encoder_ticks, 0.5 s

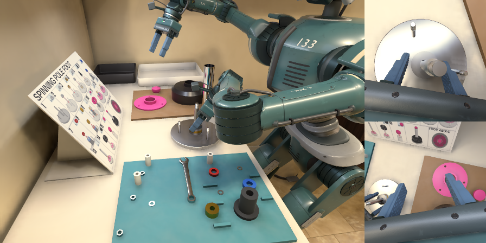R joints 133 71 -114 112 -79 71 15, 476 -300 266, 46 21 -86, 42 -91 0, 71. L joints 83 6 -101 116 -132 79 86, 358 -97 47, 44 -26 -86, -51 -86 0, 56. Torso joints 356. Base. Camera 517 580 477, -14 -85 -52, -99 16 0
3557,2858,750,3319,1146,2858,2216,71,2988,2112,900,3365,541,2950,3021,56,356,0,0,2048

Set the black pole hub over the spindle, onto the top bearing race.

3556,2858,749,3320,1145,2857,2217,71,3031,2141,937,3445,591,2989,3039,56,357,0,0,2048
